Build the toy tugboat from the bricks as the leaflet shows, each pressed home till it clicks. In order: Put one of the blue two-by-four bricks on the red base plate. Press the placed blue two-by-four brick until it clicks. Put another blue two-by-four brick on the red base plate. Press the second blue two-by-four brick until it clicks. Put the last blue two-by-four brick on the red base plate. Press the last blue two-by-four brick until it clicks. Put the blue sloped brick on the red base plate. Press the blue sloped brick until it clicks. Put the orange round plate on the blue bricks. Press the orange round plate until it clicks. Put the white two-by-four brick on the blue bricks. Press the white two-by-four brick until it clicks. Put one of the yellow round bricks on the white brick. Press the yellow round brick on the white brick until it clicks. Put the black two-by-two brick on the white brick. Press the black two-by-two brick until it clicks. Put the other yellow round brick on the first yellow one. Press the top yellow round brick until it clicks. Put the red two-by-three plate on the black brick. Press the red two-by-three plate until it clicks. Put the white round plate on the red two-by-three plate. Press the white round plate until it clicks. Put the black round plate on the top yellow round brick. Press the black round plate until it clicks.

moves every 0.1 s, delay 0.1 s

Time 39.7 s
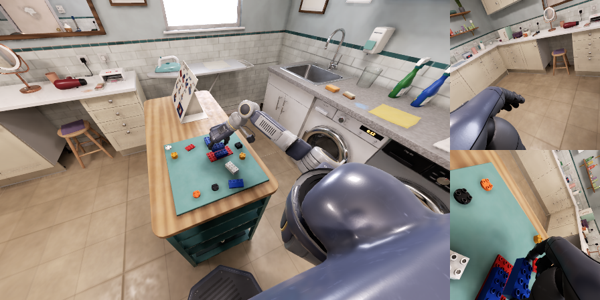C545 R491626386485594531410500457038t515510624i515583625m507544563r490541557l479541551e570591330 L391586220495592539592519466096t515512623i521394624m504394625r487393622l472396602e449603150 E467545

R502523509501497500500
R502518502501499500500
R501510500
hold
hold
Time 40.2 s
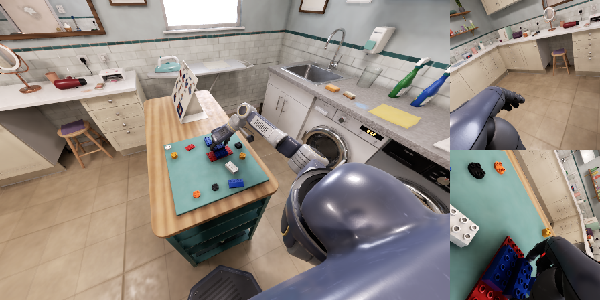C545 R491635391483593531412500452039t515510624i515583625m507545563r490542556l478542551e567594330 L391586219495592539592519466096t515512623i521394624m504394625r487393622l472396602e449603150 E467545

hold
R501500497
R501501495499501500500
R501503496
R501505498
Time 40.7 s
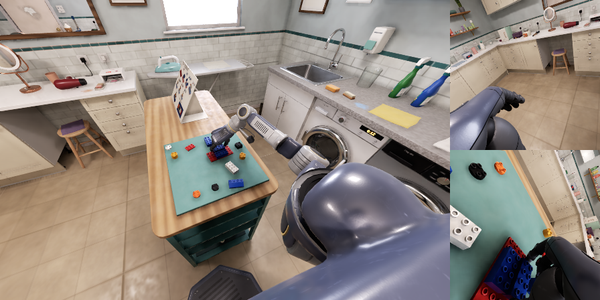C545 R491636389483594531412500453039t515510624i515583625m507545563r490542556l478542551e568594329 L391586220495592539592519465096t515512623i521394624m504394625r487393622l472396602e449603150 E467545

Rt503527496r500501500
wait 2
Rt502514499i501487499
R500499499t499500500i500500501r500499500
Rt500499500i500501500
R500496499t500498500i500502500
R500488499t500497500i500503500
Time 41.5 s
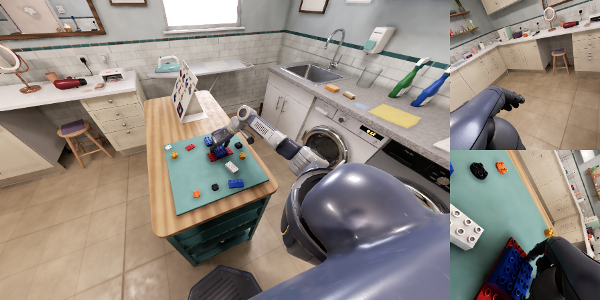C545 R492637389484594531412500453042t514508624i515585626m507545563r490542556l478542551e567595329 L391586220495592539592519465096t515512623i521394624m504394625r487393622l472396602e449603150 E467545

R501481499t500494500i500506500m500499503r500499502l500499501e503489504
R501486499t500496500i500504500m500499507r500497503l500498505
Rm500498507r500499506l500499504
R500499499m500499507l501498504
R500499499m500500505r500500503l501499504
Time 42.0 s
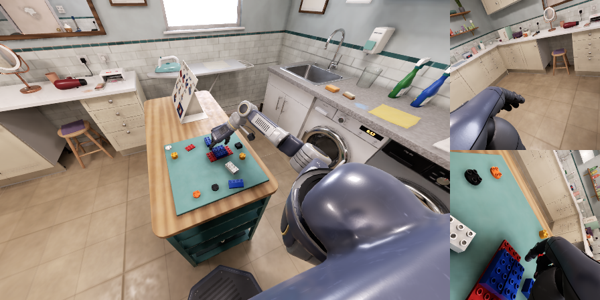C545 R492632389484594531412500453048t514503624i515590626m507543570r490540561l478540555e568592330 L391586220495592539592519466096t515512623i521394624m504394625r487393622l472396602e450603151 E467545

Rt501504500i500498500r500500505l501499505
Rt501511500i500490500l500500503
Rt500511500i500490500
Rt500511500i500490500
R500500500500500501500t500509500i500489500
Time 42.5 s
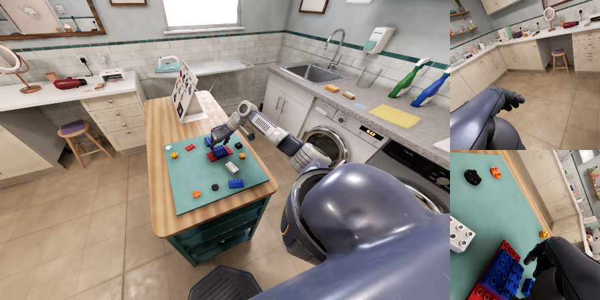C545 R492631389484594531412500453034t515513625i515581626m507544574r490540566l479539559e568592330 L391586220495592539592519465096t515512623i521394624m504394625r487393622l472396602e450603150 E467545

Rt500509500i500488500
R500500499t500509500i500487500
R501500499500499501500t500510500i500493500
R501500499t500502500i500495499
Rt501513497i502485496m500500499r500500498l500500499
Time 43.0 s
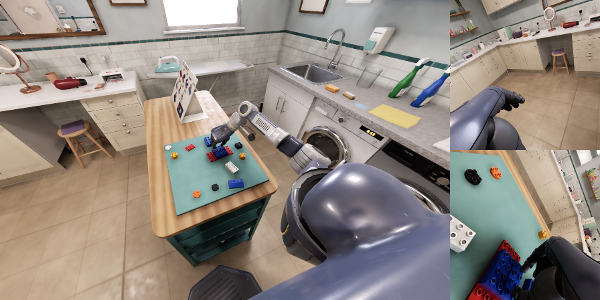C545 R492632389482594530412498453013t515527625i515565626m507544574r490540566l479539559e568593330 L391586220495592539592519465096t515512623i521394624m504394625r487393622l472396602e450603150 E467545

R500500500499500500500t500502499i500496499m500500501r499500500l501500500
Rt501511497i502490497m500500499r500500498l500500499
R500500499500500501500t500497501i499507502m499500501r500500501l500500501
R500500499
Rt499495502m500500501
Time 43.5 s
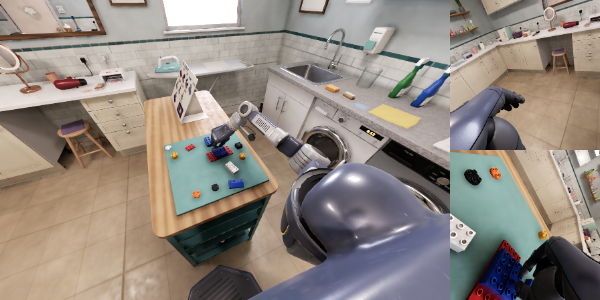C545 R491632389481594529412497453005t516532624i516560625m506544574r490540566l478539559e568593330 L391586220495592539592519465096t515512623i521394624m504394625r487393622l472396602e450603150 E467545

hold
R500500499500499501500
hold
R500501500
R500504500
